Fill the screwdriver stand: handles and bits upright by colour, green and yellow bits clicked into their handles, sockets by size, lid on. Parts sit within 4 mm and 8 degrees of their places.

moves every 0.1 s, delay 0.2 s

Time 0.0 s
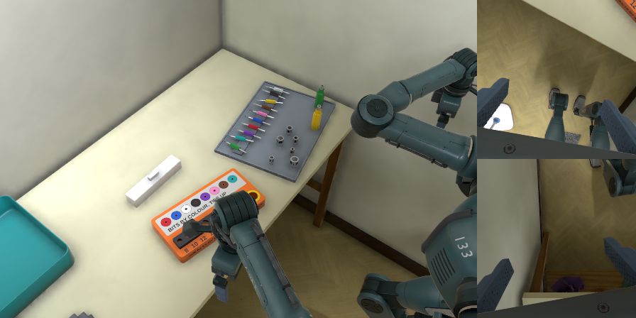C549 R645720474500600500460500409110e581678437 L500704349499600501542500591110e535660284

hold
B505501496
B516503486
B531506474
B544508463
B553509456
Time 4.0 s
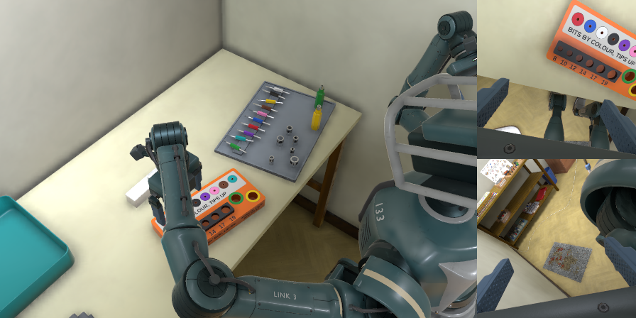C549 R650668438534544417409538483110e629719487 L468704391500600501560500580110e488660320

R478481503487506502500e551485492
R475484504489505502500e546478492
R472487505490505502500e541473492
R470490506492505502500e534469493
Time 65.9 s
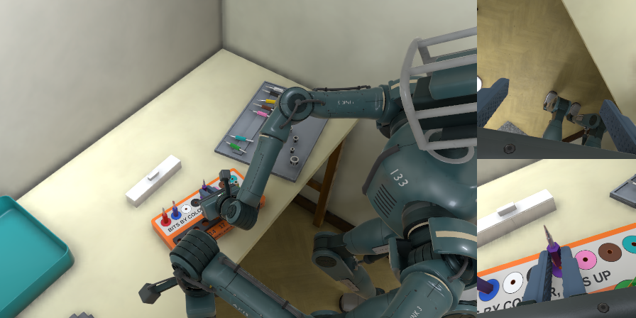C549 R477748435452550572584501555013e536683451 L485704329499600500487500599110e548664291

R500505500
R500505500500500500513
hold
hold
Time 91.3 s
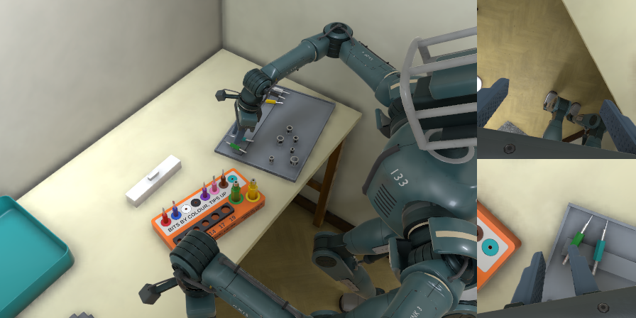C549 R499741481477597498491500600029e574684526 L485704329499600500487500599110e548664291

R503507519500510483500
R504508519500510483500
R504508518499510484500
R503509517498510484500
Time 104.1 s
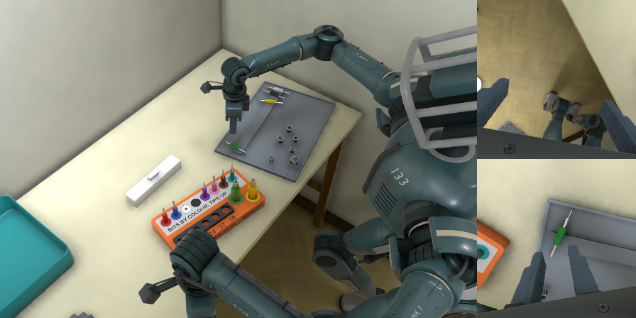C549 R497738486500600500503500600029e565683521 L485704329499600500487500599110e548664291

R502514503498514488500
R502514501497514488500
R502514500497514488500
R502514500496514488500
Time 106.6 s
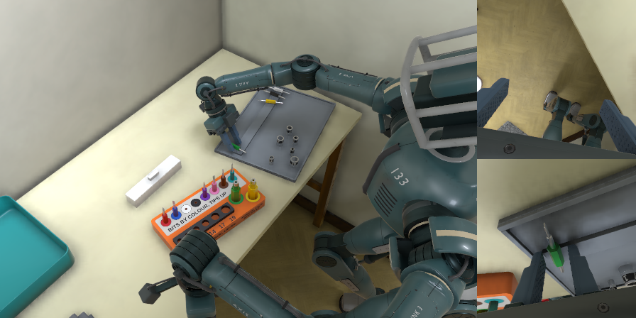C549 R499759487540587471559500581024e551698505 L485704329499600500487500599110e548664291

hold
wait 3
R500497500
R500494500
R501487498
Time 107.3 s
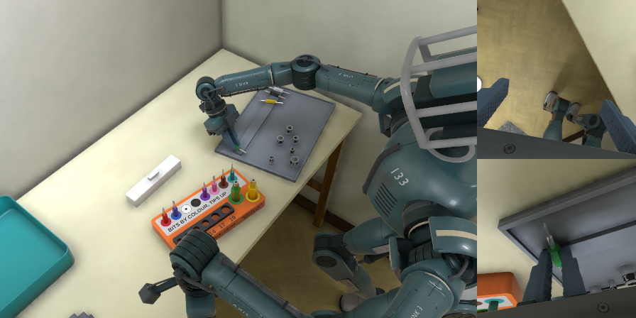C549 R499759487540587471558500581013e551698505 L485704329499600500487500599110e548664291

R501482495502500502500
R500481490505499507500
R501481485507499511500
R501482481509499513500
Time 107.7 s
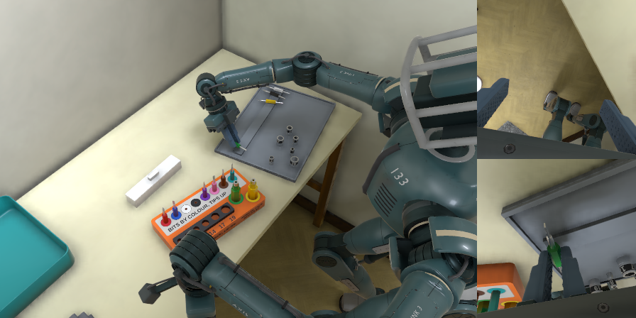C549 R499754486539588472558500581013e552695507 L485704329499600500487500599110e548664291

R500483480510498514500
R500484480510498515500
R500485480510498515500
R501485479510498515500e504483503
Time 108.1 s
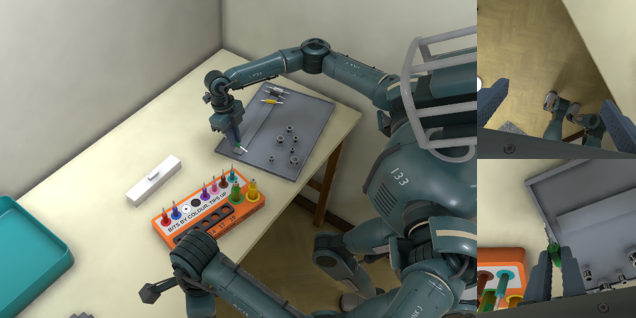C549 R499746478522596485556500583013e557688513 L485704329499600500487500599110e548664291

R500485478509498515500
R500485478509498515500
R500485478509498515500
R500484478510498515500
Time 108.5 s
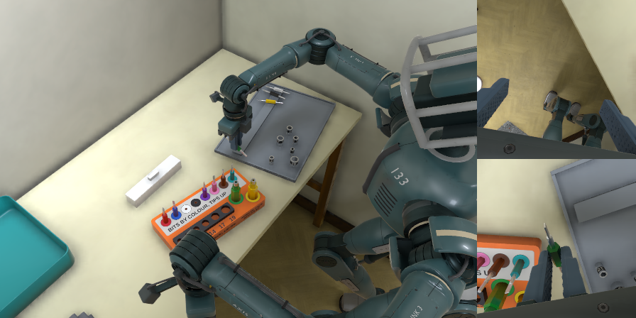C549 R499740469499600500554500584013e559682515 L485704329499600500487500599110e548664291

R501485478510498515500
R501486478509498515500
R500485477509498515500
R500485477509498516500
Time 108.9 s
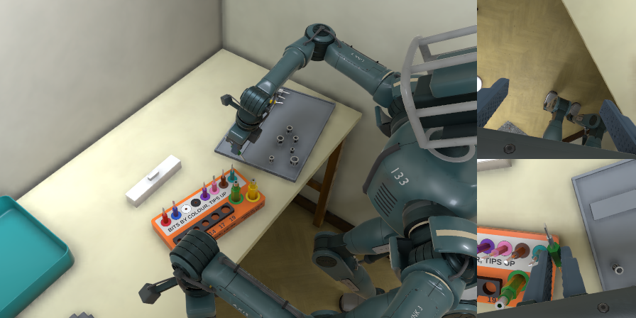C549 R500733459476596515552500586013e557677512 L485704329499600500487500599110e548664291

R501485476509498516500
R501486476509498516500
R501486476509498516500
R501487475509498516500
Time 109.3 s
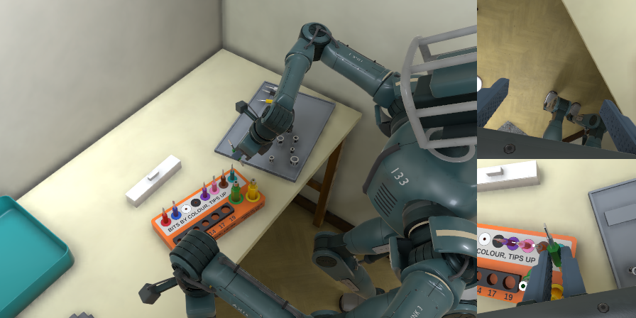C549 R500726449453585526549500587013e552672505 L485704329499600500487500599110e548664291

R501490476509499515500e484490465
R501497480509499515500e486492467
R500503485508498515500e489493469
R499506492506498512500e493493477
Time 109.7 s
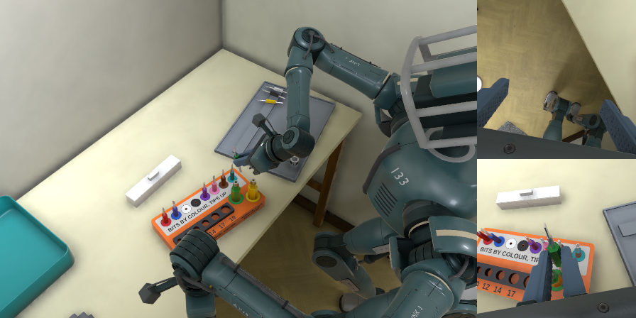C549 R501721439434567535547500588013e545668492 L485704329499600500487500599110e548664291

R499505498504499508500e496495485
R500503500e499496493
Re500499498
hold
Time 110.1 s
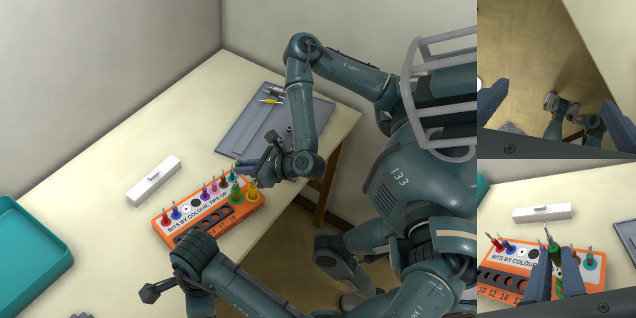C549 R500723434423550539545500589013e542665482 L485704329499600500487500599110e548664291

hold
hold
R499501499
R497502497
R497503497
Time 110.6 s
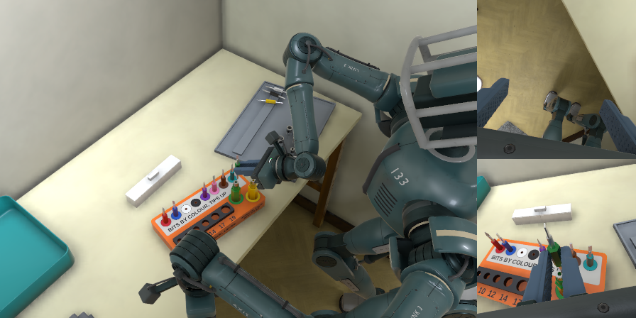C549 R500723434422549539545500589013e542665481 L485704329499600500487500599110e548664291

R498504498
R499505499
R500505500
R500505500
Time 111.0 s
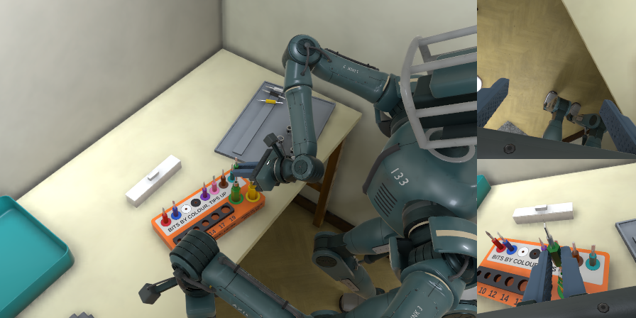C549 R499724433422549539545500589013e541666480 L485704329499600500487500599110e548664291

R500506500
R500506500
R500505500
R500505500
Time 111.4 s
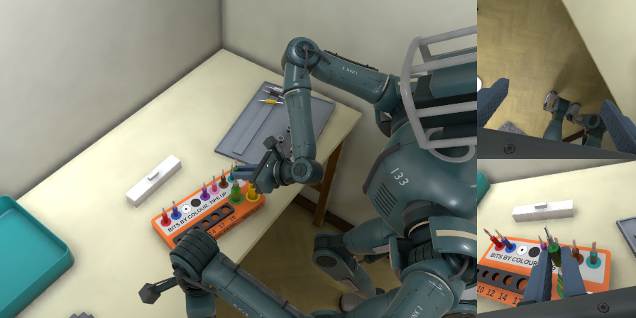C549 R499726433422549539545500589013e541667480 L485704329499600500487500599110e548664291

R501506500
R501506500
R500506500
R500506500
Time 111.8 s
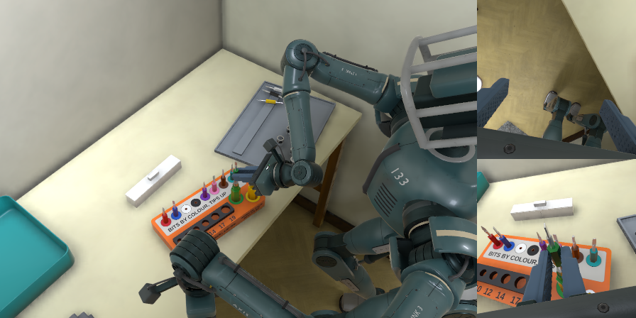C549 R499729433422549539545500589013e540669479 L485704329499600500487500599110e548664291

R500507500
R500508500
R500509500
R500507500
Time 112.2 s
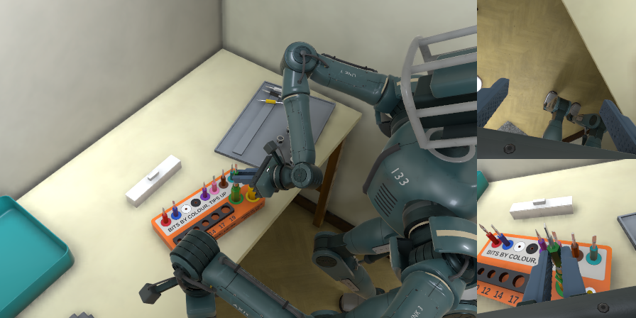C549 R499730433422548540545500589013e540670479 L485704329499600500487500599110e548664291

R500507500
R500508500
R500510501
R499501501500500499500
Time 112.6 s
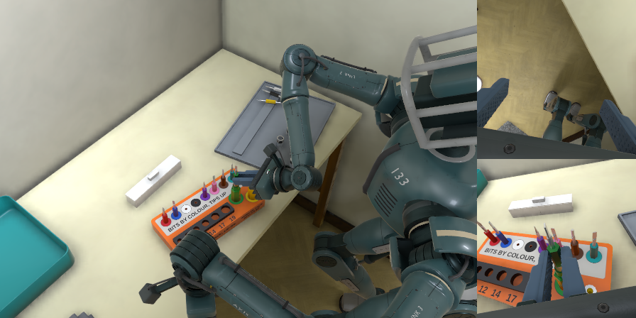C549 R499732433422548540545500589013e539671478 L485704329499600500487500599110e548664291

hold
R499501500
hold
hold
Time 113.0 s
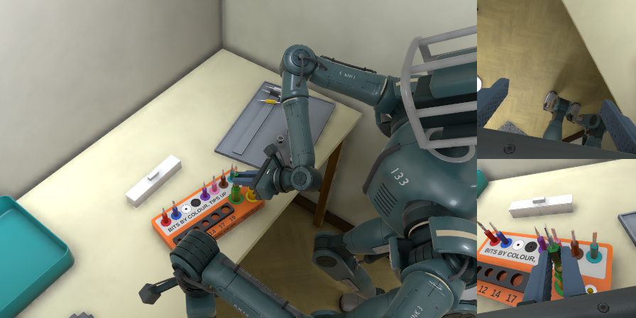C549 R499732433422548540545499589013e539671478 L485704329499600500487500599110e548664291

hold
R500500501499500499500
R500500501499500499513
R500499500
hold
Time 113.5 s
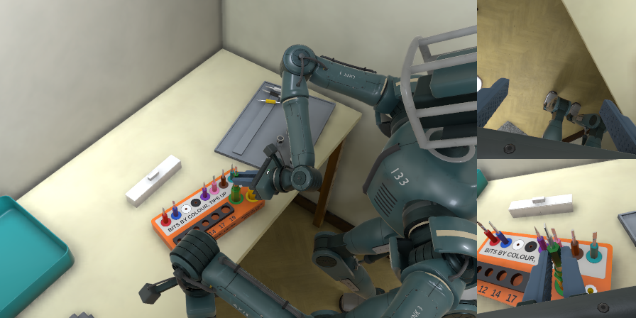C549 R499732433422549540545500589013e539671478 L485704329499600500487500599110e548664291

hold
hold
hold
R504497498e500495497
R510493495e501487493
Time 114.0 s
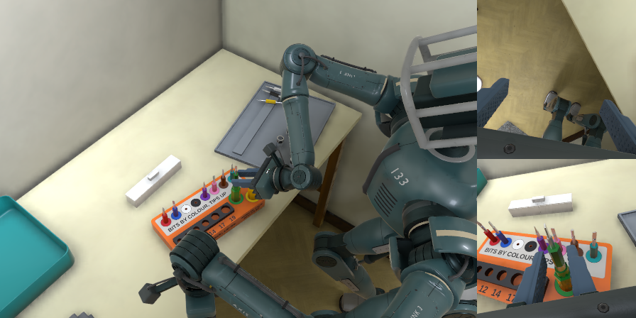C549 R499732433422549540545500589026e539671479 L485704329499600500487500599110e548664291

R520487491500499499500e503477487
R527482493499499497500e507470488
R527480509497499493500e514471515
R521484529494498489503e524479547
